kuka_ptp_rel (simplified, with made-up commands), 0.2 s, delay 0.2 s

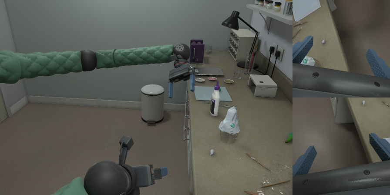R joints 74 16 -77 91 -82 46 -52, 769 277 165, -4 83 -56, 91 26 31, 110. L joints 20 79 -8 77 124 -87 62, 689 767 205, 29 -70 -65, -86 11 -50, 110. Torso joints 579. Camera 1028 -188 650, -43 80 -43, 88 47 0

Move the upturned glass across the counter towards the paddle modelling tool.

R: PTP_REL {A1 -1.97, A2 -1.13, A3 -0.14, A4 -1.70, A5 -2.70, A6 -5.58, A7 5.62}
L: PTP_REL {A1 -0.18, A2 -2.02, A3 0.33, A4 -1.73, A5 0.92, A6 3.74, A7 4.57}
